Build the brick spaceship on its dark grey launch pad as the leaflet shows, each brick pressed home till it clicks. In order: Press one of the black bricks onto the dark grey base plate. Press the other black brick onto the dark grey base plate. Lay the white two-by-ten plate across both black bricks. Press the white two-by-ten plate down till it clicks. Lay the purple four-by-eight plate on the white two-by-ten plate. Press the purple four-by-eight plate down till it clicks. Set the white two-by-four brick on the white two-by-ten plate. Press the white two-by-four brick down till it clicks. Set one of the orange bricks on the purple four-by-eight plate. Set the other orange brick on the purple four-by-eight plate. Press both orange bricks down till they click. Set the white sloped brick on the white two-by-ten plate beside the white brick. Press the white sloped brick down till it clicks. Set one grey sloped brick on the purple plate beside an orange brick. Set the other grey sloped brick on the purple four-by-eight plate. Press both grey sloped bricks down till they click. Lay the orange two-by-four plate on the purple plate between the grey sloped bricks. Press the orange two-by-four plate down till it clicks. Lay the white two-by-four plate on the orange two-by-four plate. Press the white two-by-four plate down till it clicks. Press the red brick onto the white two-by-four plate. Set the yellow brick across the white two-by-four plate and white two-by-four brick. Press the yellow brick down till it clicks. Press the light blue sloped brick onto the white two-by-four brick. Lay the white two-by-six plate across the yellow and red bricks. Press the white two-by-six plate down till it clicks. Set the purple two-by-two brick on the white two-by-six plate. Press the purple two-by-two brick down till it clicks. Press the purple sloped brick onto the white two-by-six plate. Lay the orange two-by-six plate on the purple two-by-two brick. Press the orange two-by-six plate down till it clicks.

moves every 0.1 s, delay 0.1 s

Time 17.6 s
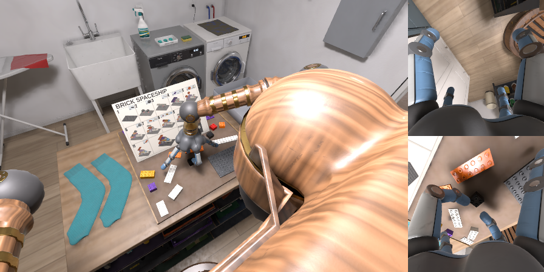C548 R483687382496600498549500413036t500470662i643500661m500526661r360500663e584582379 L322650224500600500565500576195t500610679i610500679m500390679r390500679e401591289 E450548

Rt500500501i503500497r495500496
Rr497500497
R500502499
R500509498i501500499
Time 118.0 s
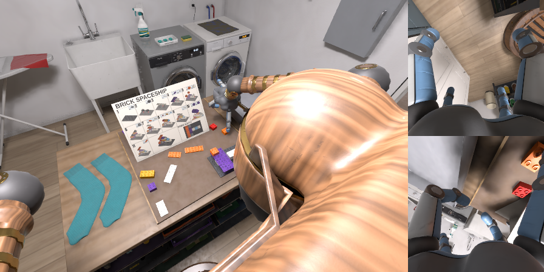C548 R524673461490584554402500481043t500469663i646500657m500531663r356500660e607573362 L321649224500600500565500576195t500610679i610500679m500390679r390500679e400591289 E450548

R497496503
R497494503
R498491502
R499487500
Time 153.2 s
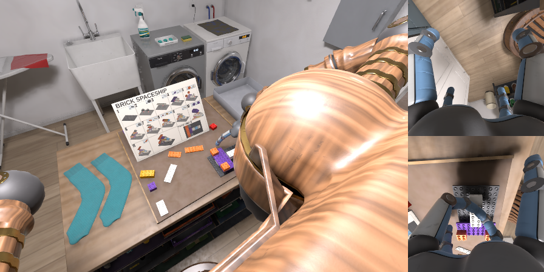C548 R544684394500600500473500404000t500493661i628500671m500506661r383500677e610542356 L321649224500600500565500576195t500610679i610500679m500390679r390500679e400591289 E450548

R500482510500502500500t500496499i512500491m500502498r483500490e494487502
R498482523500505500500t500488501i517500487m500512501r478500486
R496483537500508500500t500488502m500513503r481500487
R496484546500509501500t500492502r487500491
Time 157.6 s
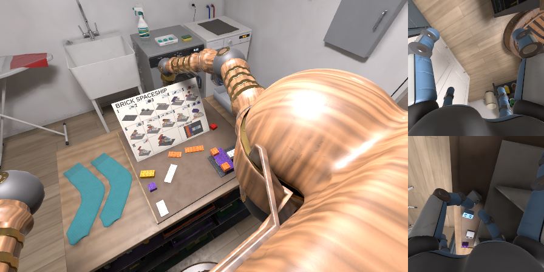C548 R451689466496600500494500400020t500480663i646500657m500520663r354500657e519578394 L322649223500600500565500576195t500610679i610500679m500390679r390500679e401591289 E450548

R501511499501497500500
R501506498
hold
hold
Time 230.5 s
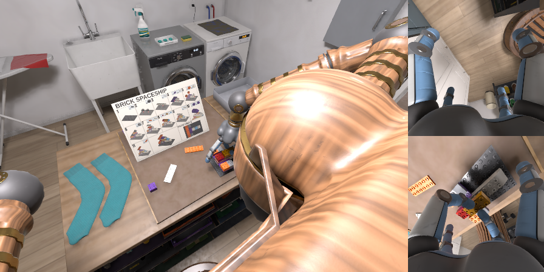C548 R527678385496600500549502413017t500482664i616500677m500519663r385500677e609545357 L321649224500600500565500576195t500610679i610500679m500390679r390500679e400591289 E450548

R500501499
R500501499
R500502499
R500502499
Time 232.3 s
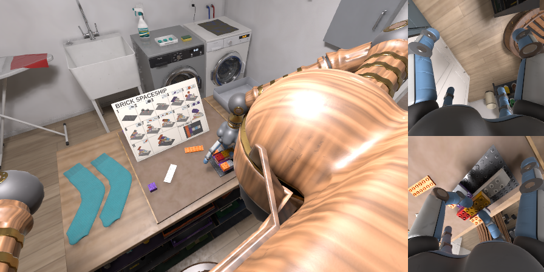C548 R527679385496600500549502413029t500475664i630500670m500524663r372500670e610546358 L321649224500600500565500576195t500610679i610500679m500390679r390500679e400591289 E450548

Ri509500493r487500491
R500498498i510500492r488500491
R500493498i509500492m500500499r491500493
R500489499t500503500i507500494m500496499
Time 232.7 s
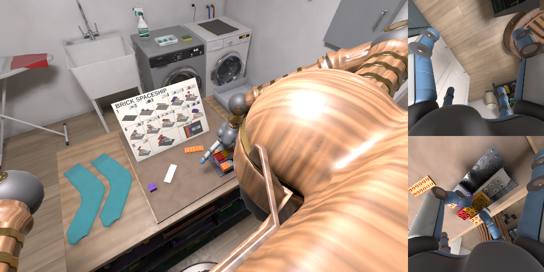C548 R527678385496600500549502413030t500475663i642500661m500525663r356500659e610546357 L321649224500600500565500576195t500610679i610500679m500390679r390500679e400591289 E450548

R501492499t500505500m500494500r498500498
R501497498500500499500t500505500m500495500
R500499498t500505500m500495500
R499499498500500499500t500505500m500495500
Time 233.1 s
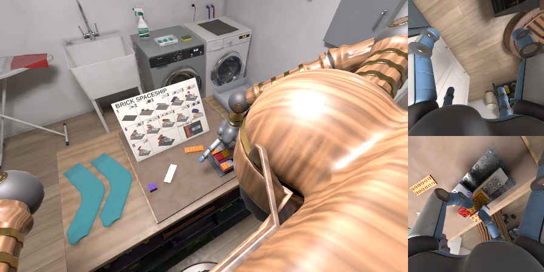C548 R527676385496600500549502413019t500481663i646500657m500519663r354500658e609544357 L321649224500600500565500576195t500610679i610500679m500390679r390500679e400591289 E450548

R500499498500501499500t500505500m500495500
R500499499500501498500t500505500m500495500
Rt500505500m500494500
R500500498t500505500m500494500
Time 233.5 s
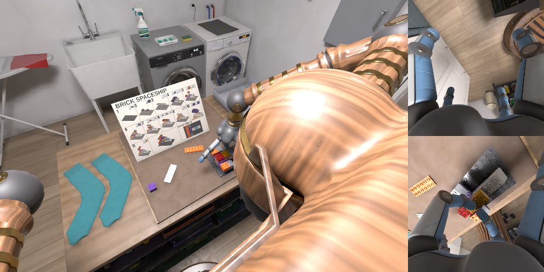C548 R527676385499600500548501412006t500487663i646500657m500513663r354500657e608544359 L321649224500600500565500576195t500610679i610500679m500390679r390500679e400591289 E450548

R500500498500500499500t500505500m500494499
R500500498t500505500m500495499
R500503499t500501499m500497498r501500501
R500506498t500506495i495500504m500490492r505500504
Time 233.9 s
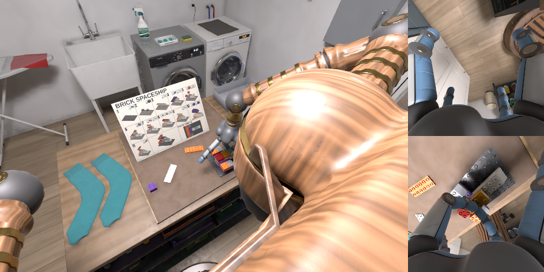C548 R527677385499600500548500412000t500492663i646500657m500509664r354500657e607544359 L321649224500600500565500576195t500610679i610500679m500390679r390500679e400591289 E450548

R500508498t500503497i493500506m500494496r507500506
R500508499501500499500t500502499i492500506m500496498r508500506
R500508499i492500506r508500506
R501510499500500500500t500506496i492500506m500490493r508500506e495506506
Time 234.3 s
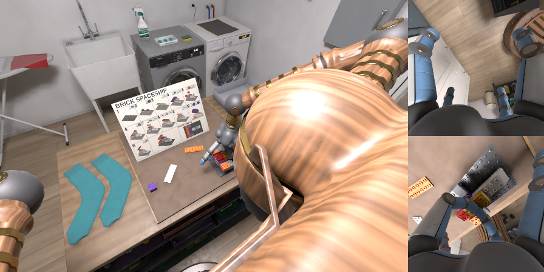C548 R527680385500600501548500412000t500492661i637500664m500507661r363500664e607547361 L321649224500600500565500576195t500610679i610500679m500390679r390500679e400591290 E450548

R501512500t500511492i493500505m500483487r507500505e497508505
R501511499t500513491i492500505m500480484r508500505
R501511499i492500505m500480485r508500505
Rt500511493i492500505r508500505
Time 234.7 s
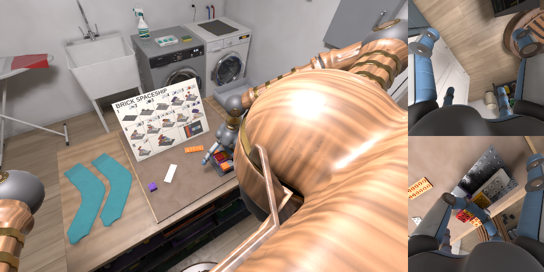C548 R527681386500600500548500412000t500494659i628500671m500506659r372500671e607547362 L321649224500600500565500576195t500610679i610500679m500390679r390500679e401591290 E450548

Ri491500505m500481487r509500505
Ri493500504r507500504
R501509498i495500502r505500503
R501502498i496500502r504500502
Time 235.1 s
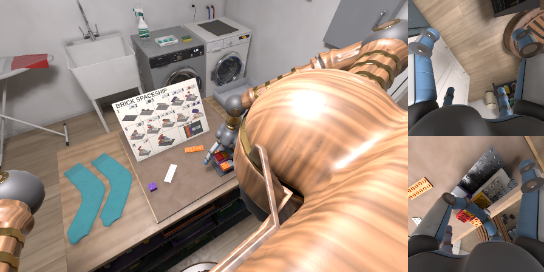C548 R527681386500600501548501412000t500494659i619500676m500506659r381500676e607547362 L321649224500600500565500576195t500610679i610500679m500390679r390500679e401591290 E450548

R501493499i498500501r502500501
R502487503500501500500t500503496i506500497m500491492r494500496
R504483509500503500500t500489499i517500490m500509498r480500488
R508483522500508500500t500485500i523500485m500521502r480500488
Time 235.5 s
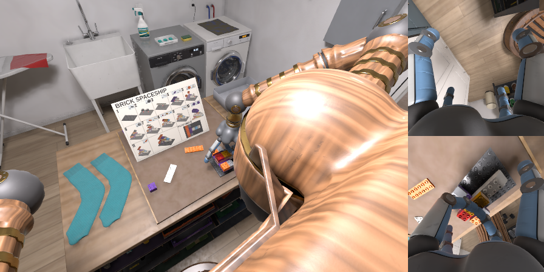C548 R528676387500600500546500411000t500490660i624500673m500507659r375500673e607543359 L321649224500600500565500576195t500610679i610500679m500390679r390500679e400591289 E450548

R513486535500513500500t500480504i522500484m500521503r484500489
R516489545500515500500t500486503i513500490m500517504r488500490
R517490548500516500500i507500494e495500505
R516490549501517500500e492501508
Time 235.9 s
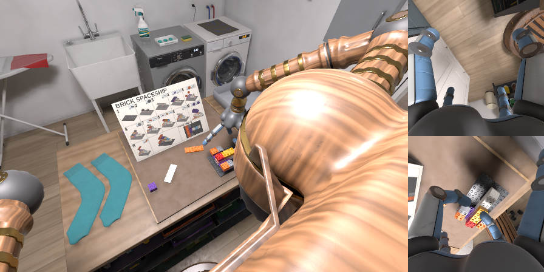C548 R534671406500600499525499403039t500470663i645500658m500529663r356500659e607542359 L321649224500600500565500576195t500610679i610500679m500390679r390500679e400591289 E450548

R516490549501517500500i501500499m500501500e492504509
R515491549501518500500
R514491549501518499500
R510493550501517499500e484512518
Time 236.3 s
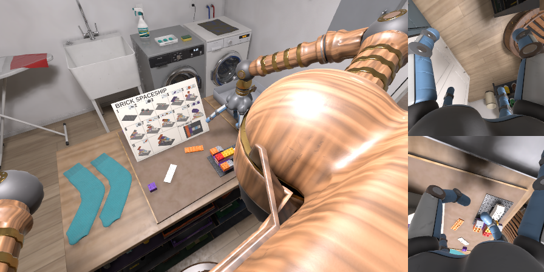C548 R541667429500600499498499400040t500470663i646500657m500530663r354500658e604544363 L321649224500600500565500576195t500610679i610500679m500390679r390500679e400591289 E450548

R505495551501517500500e479513522
R494497550501517500500e472516527
R483500547501516499500e465517530
R473503543501514499500e460519531
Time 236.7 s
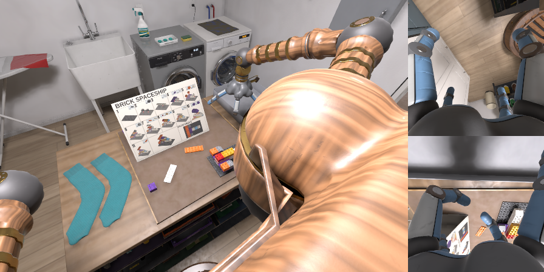C548 R539666451500600499472499404040t500470663i646500657m500530663r354500658e592550373 L321649223500600500565500576195t500610679i610500679m500390679r390500679e400591289 E450548

R467505540502512499500e457520530
R464506538502511499500e453519528
R462507536501510500500e450522526
R461509534501509500500e446526525
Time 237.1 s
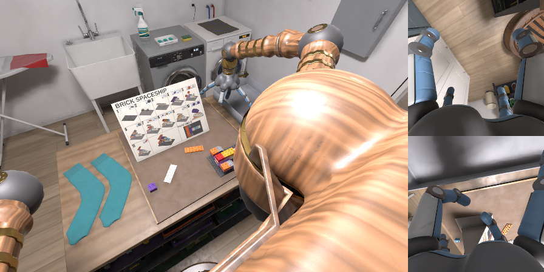C548 R524669469499600499455499411040t500470663i646500657m500530663r354500658e573559385 L321649223500600500565500576195t500610679i610500679m500390679r390500679e400591289 E450548

R461512533502509499500e443527522
R460517529502507499500e441533518
R458520524501504500500e436534514
R456522515
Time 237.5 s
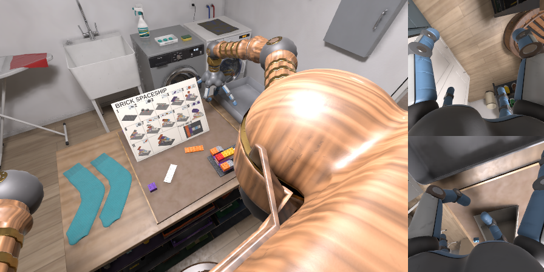C548 R506677483499600499446498416040t500470663i646500657m500530663r354500657e549572393 L322649223500600500565500576195t500610679i610500679m500390679r390500679e400591289 E450548

R453518506
R450510497502497499500
R447502490502495499500
R448497486502493500500e466501501
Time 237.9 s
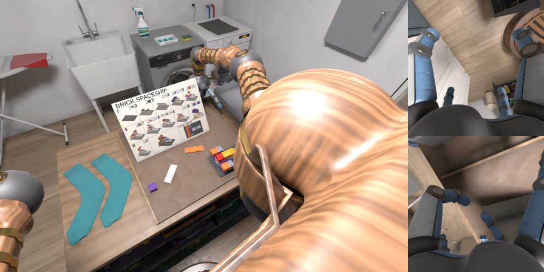C549 R485682483500600499449499414040t500470663i646500657m500530663r354500657e530579394 L322649223500600500565500576195t500610679i610500679m500390679r390500679e401591288 E450548

R449496483501489500500e468500499
R450497480501483500500e470500499
R450501477500479500500e470505497
R452503477500475500500e469508496
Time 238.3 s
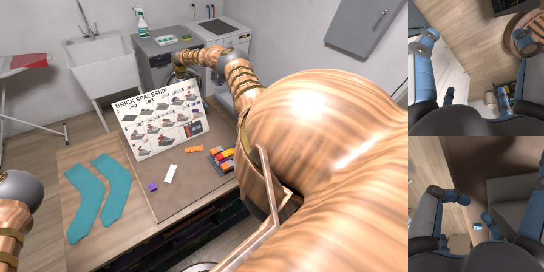C548 R462682476500600500470500404040t500470663i646500657m500530663r354500657e520577394 L322649223500600500565500576195t500610679i610500679m500390679r390500679e401591289 E450548

R453505476500472500500e468508495
R456506476500471501500e469507495
R460506477500472501500e472510494
R468504480500477500500e476509493
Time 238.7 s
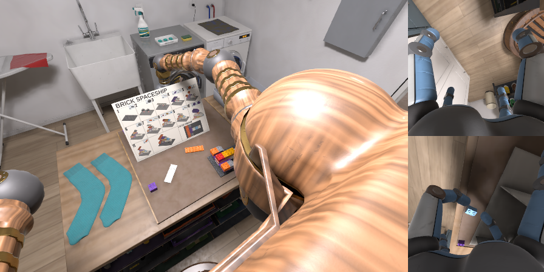C548 R443685466500600500514500401040t500470663i646500657m500530663r354500657e510579393 L322649223500600500565500576195t500610679i610500679m500390679r390500679e401591289 E450548

R477503484500484500500
R489500492500492501500
R497499496
hold
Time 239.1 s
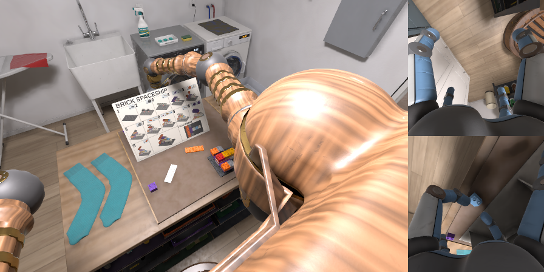C548 R436686463500600500529500404040t500470663i646500657m500530663r354500657e506580392 L322649223500600500565500576195t500610679i610500679m500390679r390500679e401591289 E450548

hold
hold
hold
hold
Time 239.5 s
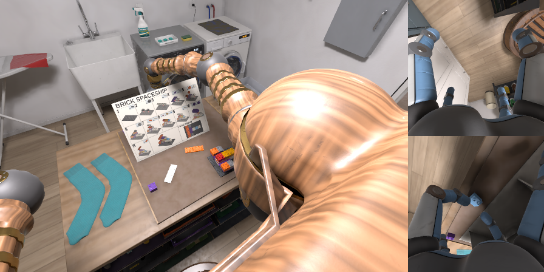C548 R436686463500600500529500404040t500470663i646500657m500530663r354500657e506580392 L322649223500600500565500576195t500610679i610500679m500390679r390500679e401591289 E450548

hold
R501498497
hold
hold
hold
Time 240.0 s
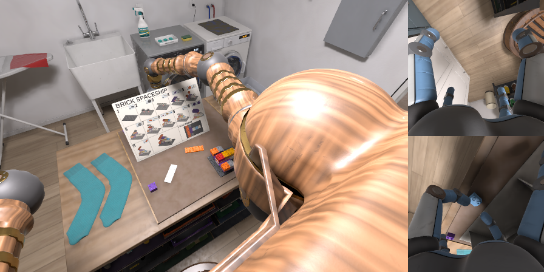C548 R436686462500600500529500404040t500470663i646500657m500530663r354500657e507579392 L322649223500600500565500576195t500610679i610500679m500390679r390500679e401591289 E450548

R500506498
R500514498
R500517498
R501514499
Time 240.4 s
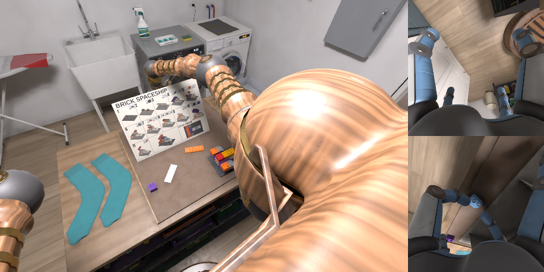C548 R436691462500600499529500404040t500470663i646500657m500530663r354500657e505584391 L322649223500600500565500576195t500610679i610500679m500390679r390500679e401591289 E450548

R501507498
hold
hold
Rt500503500m500497500
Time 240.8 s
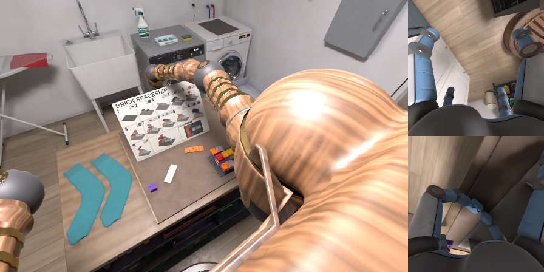C548 R436694462500600500529500404040t500470663i646500657m500530663r354500657e504585391 L322649223500600500565500576195t500610679i610500679m500390679r390500679e401591289 E450548

Rt500509500m500491500
Rt500512500m500488500
Rt500502498i499500501m500497498r500500501
Rt500503497i496500504m500494496r504500504
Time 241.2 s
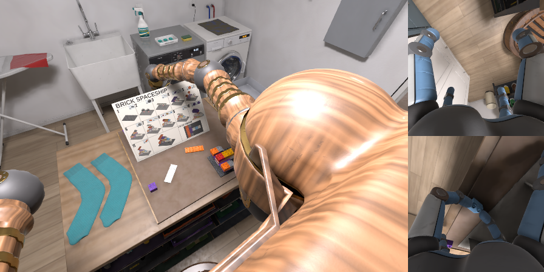C548 R436694463500600500529500404025t500478664i646500657m500523664r354500657e504585391 L322649223500600500565500576195t500610679i610500679m500390679r390500679e401591289 E450548

Ri495500505r506500505
Rt500505498i492500506m500494497r508500506
Ri493500505m500493497r507500506
Rt500505497i494500504m500492496r508500506
